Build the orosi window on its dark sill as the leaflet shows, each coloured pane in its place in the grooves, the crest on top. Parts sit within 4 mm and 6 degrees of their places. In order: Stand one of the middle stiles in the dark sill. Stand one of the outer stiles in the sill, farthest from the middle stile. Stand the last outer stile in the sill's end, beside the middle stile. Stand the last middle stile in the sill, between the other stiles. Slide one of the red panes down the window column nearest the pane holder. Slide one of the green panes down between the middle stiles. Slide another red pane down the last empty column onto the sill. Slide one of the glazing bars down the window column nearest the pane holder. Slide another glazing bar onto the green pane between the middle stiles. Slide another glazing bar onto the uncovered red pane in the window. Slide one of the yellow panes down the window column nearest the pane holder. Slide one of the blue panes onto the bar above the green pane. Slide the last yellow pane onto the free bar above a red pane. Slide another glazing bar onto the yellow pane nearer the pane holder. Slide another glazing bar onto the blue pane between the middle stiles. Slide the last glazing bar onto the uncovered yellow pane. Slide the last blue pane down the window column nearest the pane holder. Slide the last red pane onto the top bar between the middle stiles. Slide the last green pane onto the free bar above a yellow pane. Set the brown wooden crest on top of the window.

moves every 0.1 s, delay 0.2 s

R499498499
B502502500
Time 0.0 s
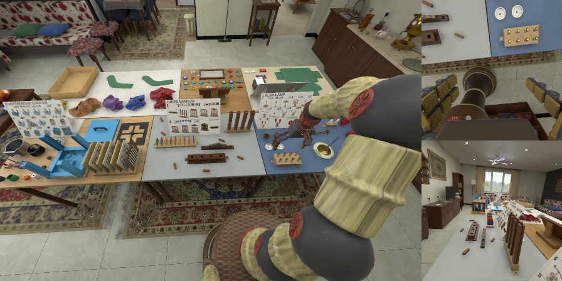C556 R601680364500600500600500496132e566542292

B507506500
R499499499 B513511500
B520516500
B527522500
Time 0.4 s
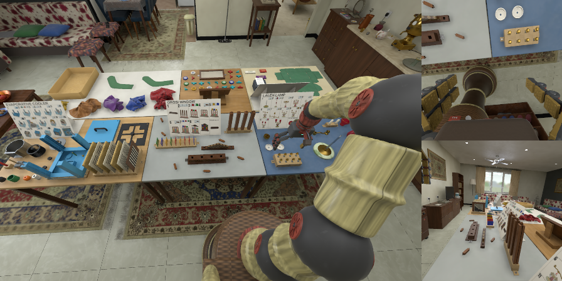C555 R601680364500600500600500496132e566543293

B532527500
B537530498
B542531496
B545533501
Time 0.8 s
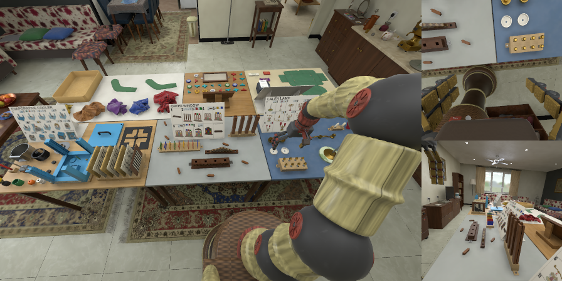C555 R597680367499600501600501496132e559544297

B545535506
B540533502
B534529499
B529525499
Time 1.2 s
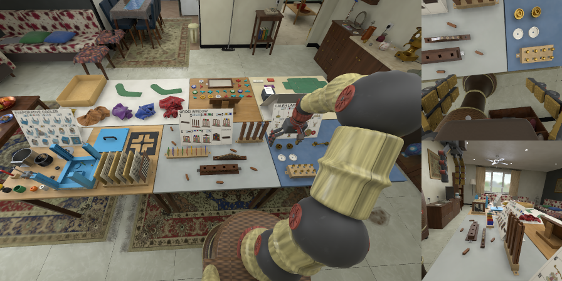C554 R602680378502600500600498496132e574547312

B523522500
B517517500
B512511499
hold
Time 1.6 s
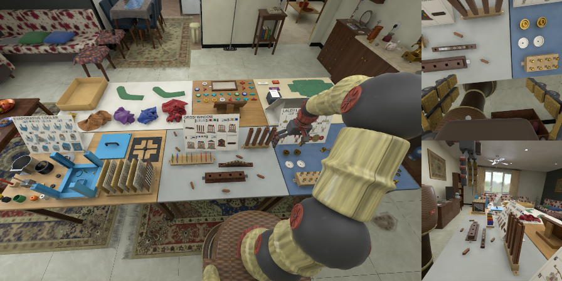C554 R604680375500600501600500496132e573548312

hold
hold
hold
hold
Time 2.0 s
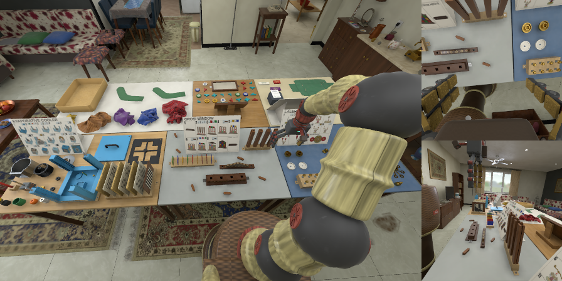C554 R602681374500600500600500496132e570548311

hold
hold
hold
hold
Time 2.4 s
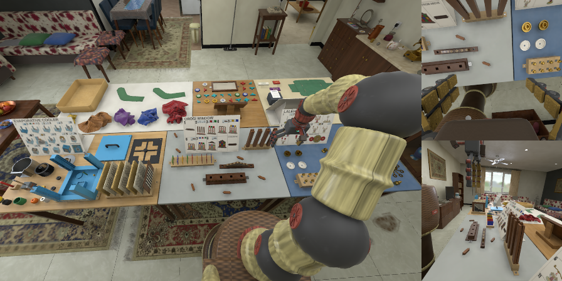C554 R602681376500600500600500496132e569548313

hold
R501504501
R500508502e493490473
R500513503e493496473
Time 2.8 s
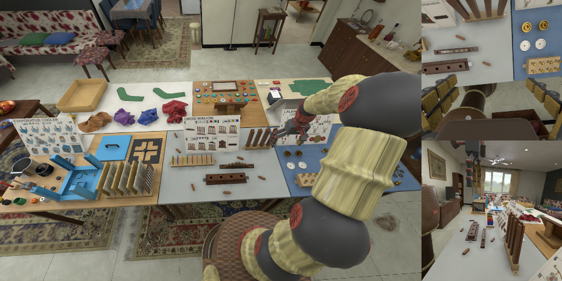C554 R602681376500600500600500496132e569548312

R502518503e493502472
R502523502e494506473
R502528501e494509474
R502528501e494509474
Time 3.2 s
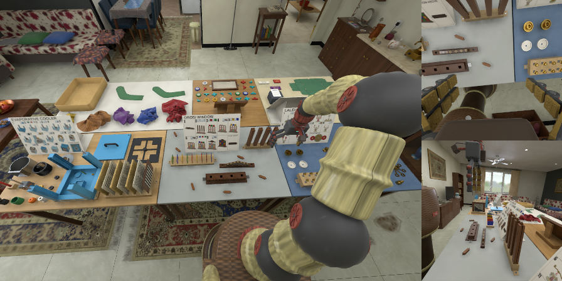C554 R602681376500600500600500496132e569547313

R502526502e494509474
R502524503e494507473
R502522502e493507473
R502522502e493507473
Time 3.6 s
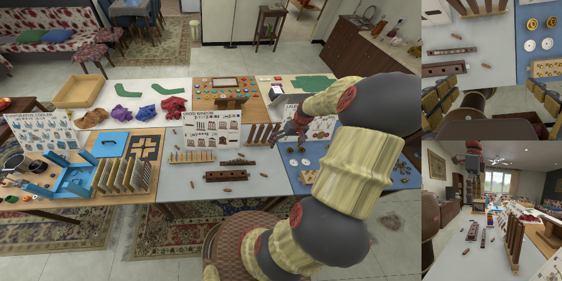C554 R601683375500600500600500496132e570548313

R502523502e493507473
R502524502e494508474
R502524502e494508474
R502523502e494507474
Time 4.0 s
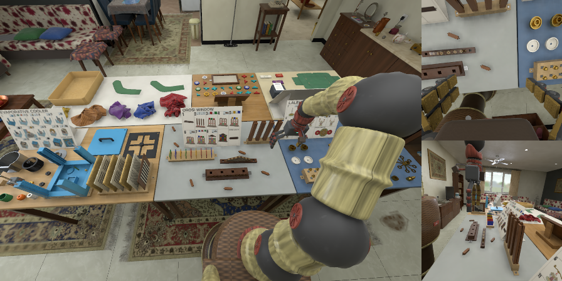C554 R601683375500600500600500496132e570548313

R502521502e493506473
R502522502e493506474
R502522501e493506474
R502522501e493506474
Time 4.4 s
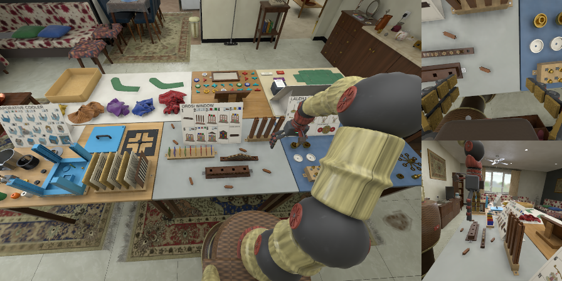C554 R602683375500600500600500496132e570548312

R502521502e493506474
R501522502e493507475
R501519502e493506473
R501513502e492502472
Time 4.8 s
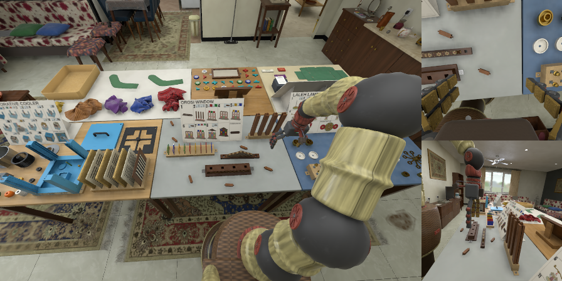C554 R602683375500600500600500496132e570547312

R502506502
hold
hold
hold
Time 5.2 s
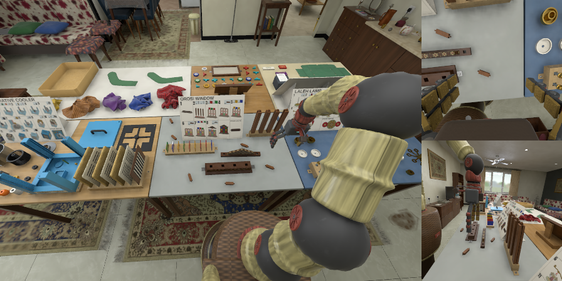C554 R602681375500600500600500496132e569548311

hold
hold
R499498507500500500460
R495494515500499500460
R488486528500499500460
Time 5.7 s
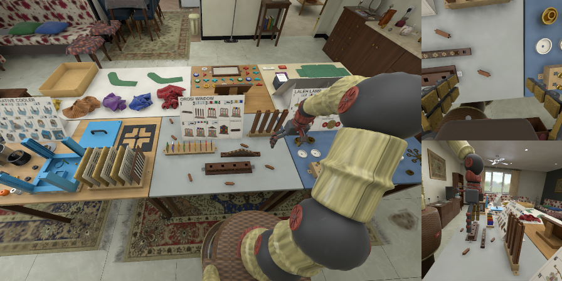C554 R601681375500600500600500496132e569548311

R482481539
R479475548500499500500
R477474551500498501460
R476472552500497501460
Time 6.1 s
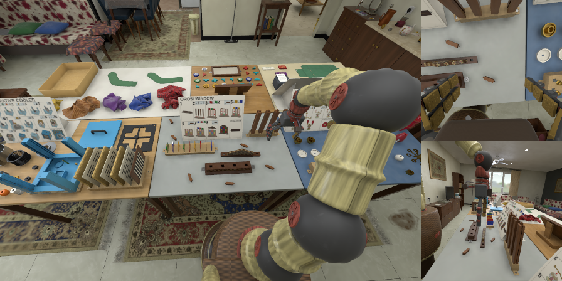C554 R596674386501600500600499497126e567548314

R476472552500498501460
R476473553500498500460
R476475553500498500460
R477481552500498501460
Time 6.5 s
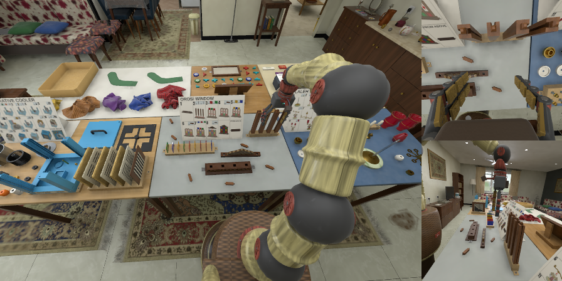C554 R586663406501600500600499500091e563552323

R479488547501499501460
R486500534501499501468
R492508520
R499509509
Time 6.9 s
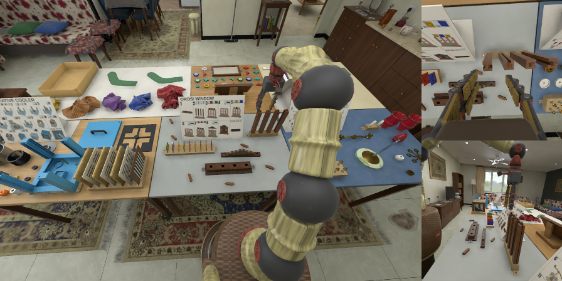C554 R577655425500600499600500502054e560559334

hold
hold
hold
hold
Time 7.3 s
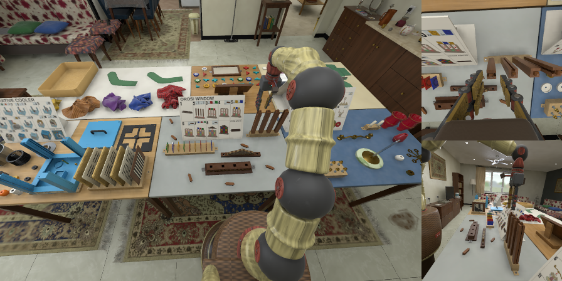C554 R576657428500600500600500503036e560562338

R501508503
R500514502
R501522502
R501526503
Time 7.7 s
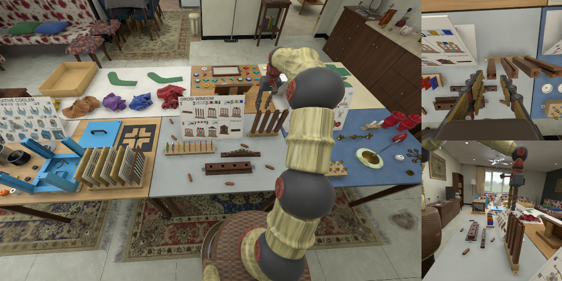C554 R576659428500600500600500503036e560562338

R501530502
R501528502
R501523502
R502518502
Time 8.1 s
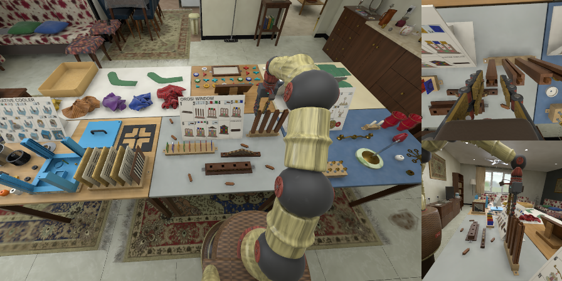C554 R575669428500600500600500503036e560565340

R502510503
hold
R501501503
hold
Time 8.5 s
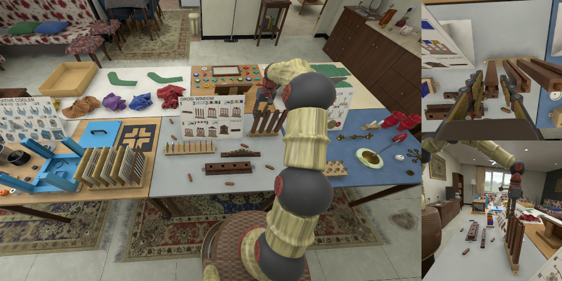C554 R575675428500600500600500503036e560568342

hold
R501501503500500500464
hold
hold
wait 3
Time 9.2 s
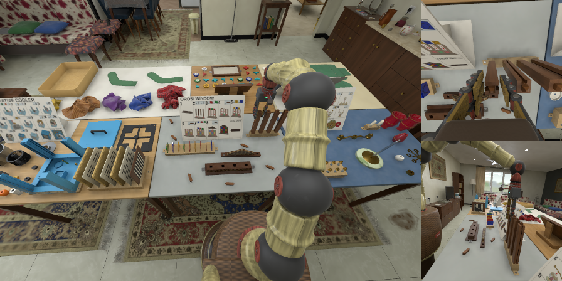C554 R575675428500600500600500503031e560568342

hold
hold
hold
hold
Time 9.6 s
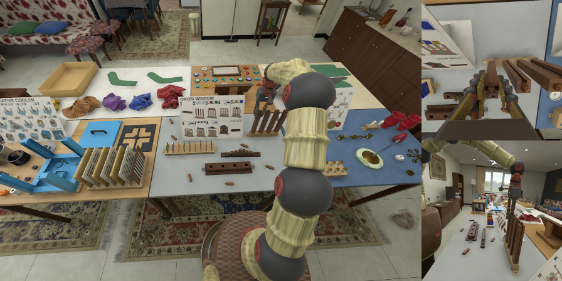C554 R575675428500600500600500503023e560568342

R502497502
R502489502
R501478502
R501469502
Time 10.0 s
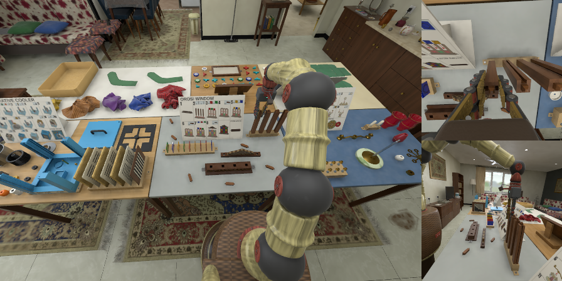C554 R575674428500600500600500503023e560567341

R496466494
R488467479
R479473463
R473480452
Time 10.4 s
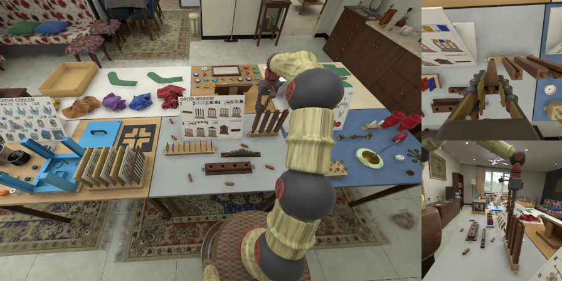C554 R574662425500600501600500503023e559563337

R471488447
R469492446
R469495446
R468498445
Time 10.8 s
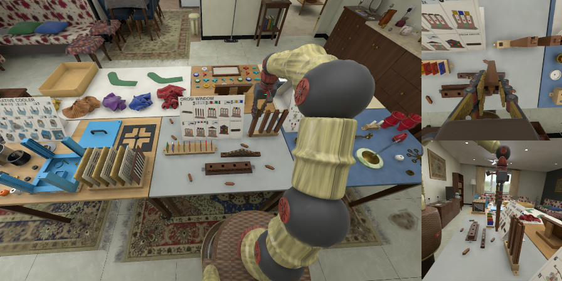C554 R562654406500600502600499503023e553549321

R469503445
R469508445
R470515448
R472522452
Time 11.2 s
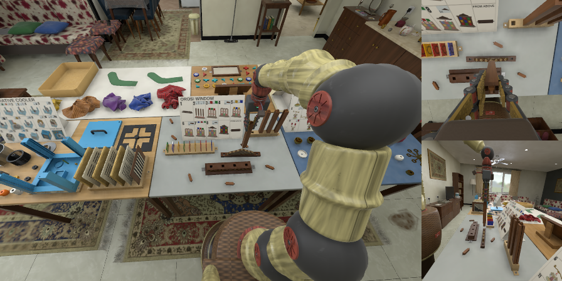C554 R549653384501600501600499503023e548539302

R479526464
R488524479
R495517492
hold
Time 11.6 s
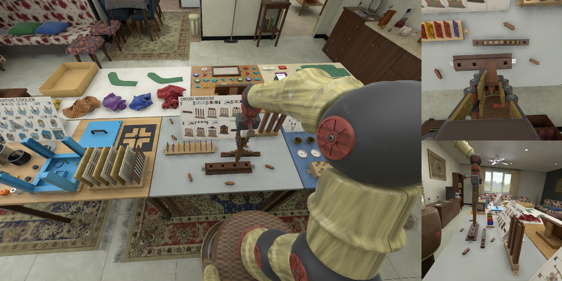C554 R538661367501600501600499503023e545536290

hold
hold
hold
hold
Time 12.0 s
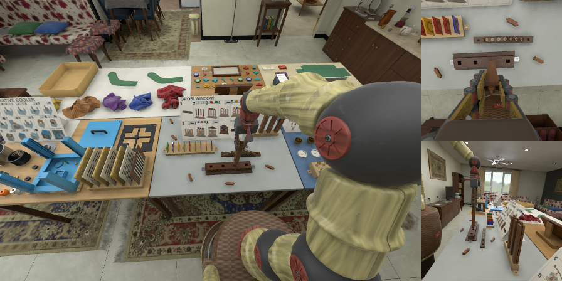C554 R537665365500600500600500503023e544537290

hold
R501501503
R501501504
R501501504
hold
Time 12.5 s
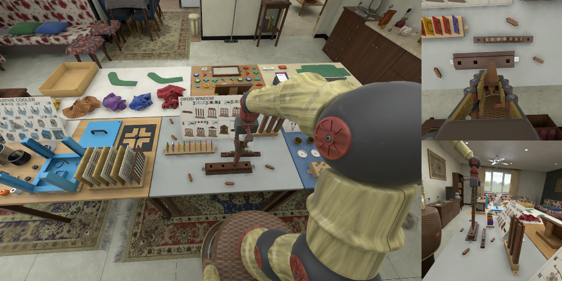C554 R537665365500600500600500503023e544537290

hold
R501506501
R501513500
R500518500
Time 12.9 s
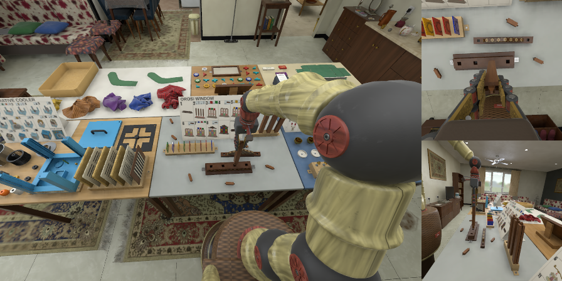C554 R537665366500600500600500503023e544537291

R500519502
R501519502
R501517502
R501509501
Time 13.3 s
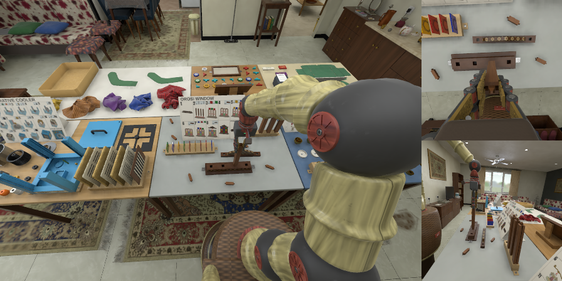C554 R537671365500600500600500503023e544538294

hold
R501502501
hold
hold
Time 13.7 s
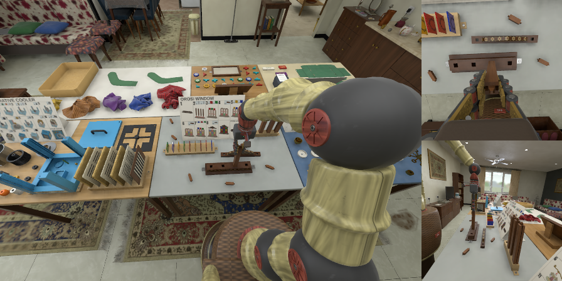C554 R537675365500600501600500503023e544539296

R501502502500500500513
hold
hold
hold
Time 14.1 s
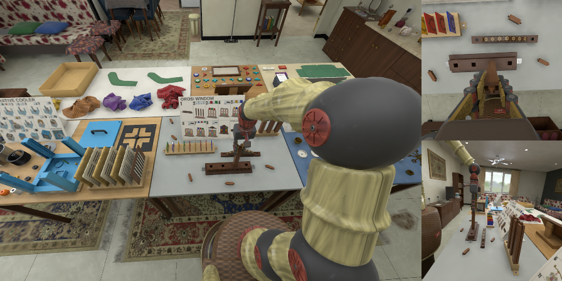C554 R537675365500600501600500503023e544539296

hold
hold
R501496502
R501488502
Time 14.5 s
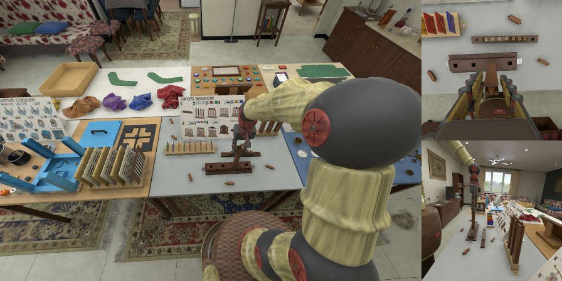C554 R537675365500600501600500503036e544540296

R501476502
R501464502
R504460506
R510463514
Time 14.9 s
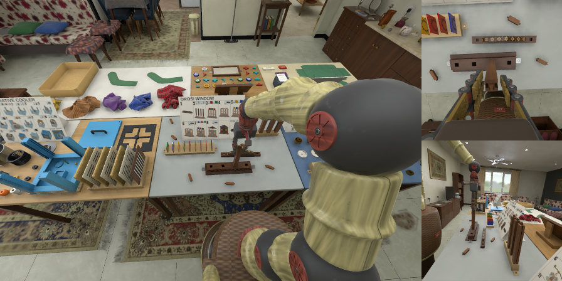C554 R537670365500600501600500503036e544538293

R520472527
R531481543
R539489552
R542494556
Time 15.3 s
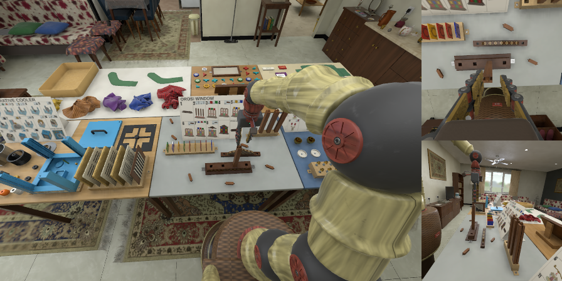C554 R541655370500600501600500503036e545535290

R542496555
R542497555
R543498556
R543499556
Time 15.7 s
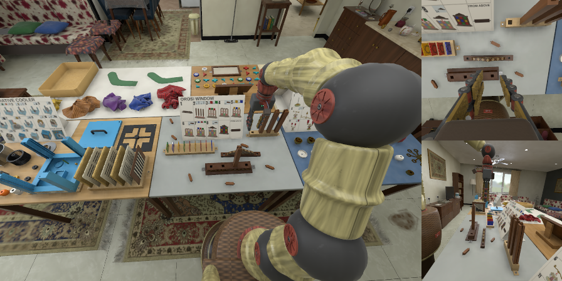C554 R557652390499600500600501503036e551540305

R543501557
R543503557
R540509553
R535517547
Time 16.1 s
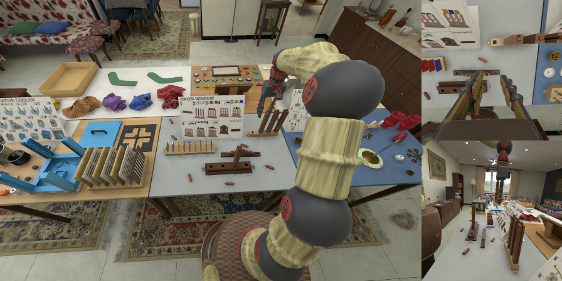C554 R574650410499600500600501503036e558550323

R525526534
R513533518
R505536507
R501537502
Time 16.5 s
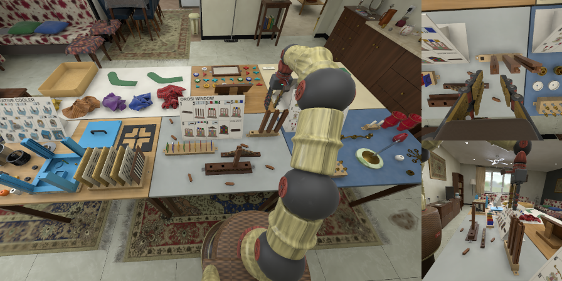C554 R588656427499600500600501503036e565564338

R501535502
R501529503
R501519503
R501509503
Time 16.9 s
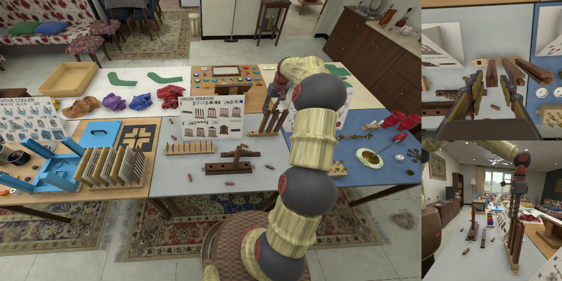C554 R589670428500600500600500503036e566568341

R502503503
hold
hold
R501501503500500500464
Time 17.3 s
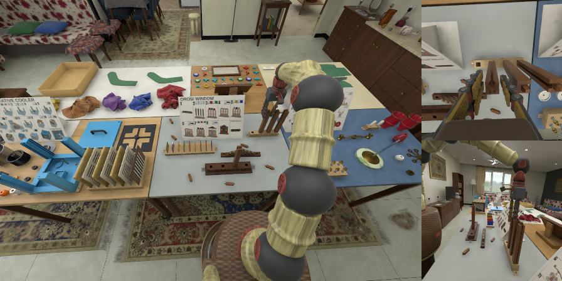C554 R589675428500600501600500503036e567570342

hold
hold
hold
hold
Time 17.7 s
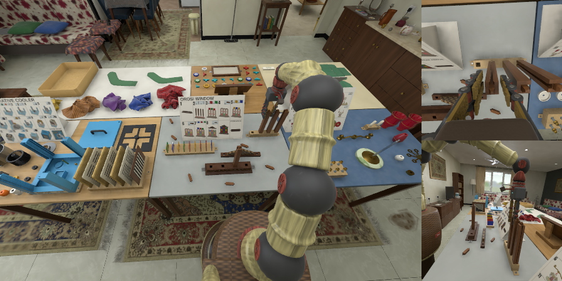C554 R589675428500600501600500503036e567570342

hold
hold
hold
hold
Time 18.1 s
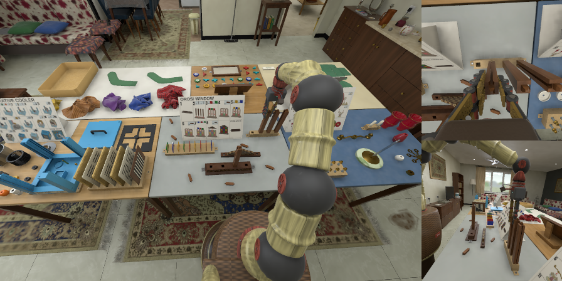C554 R589675428500600501600500503024e567570342

hold
R502500502
R502493502
R501484503
